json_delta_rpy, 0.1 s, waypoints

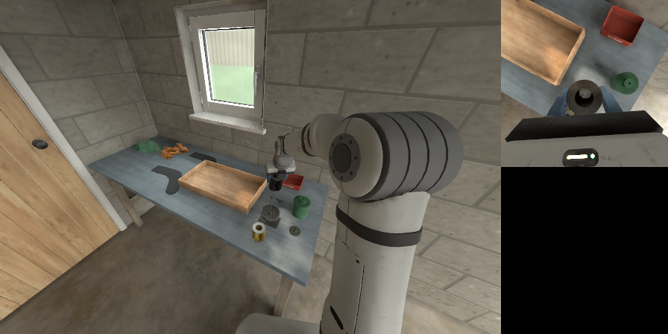R 601 129 252, 35 9 -93, 23 -97 -1, 57. Base. Camera 9 162 727, 81 11 -57, 14 -99 0

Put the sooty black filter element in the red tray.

{"arm": {"position": {"x": 73.8, "y": -28.3, "z": -19.1}, "rotation": {"roll": 0.0, "pitch": 0.2, "yaw": -4.0}, "grip": 0.43}, "base": {"forward": 0.5, "left": 0.0, "turn_left": 0.0}}
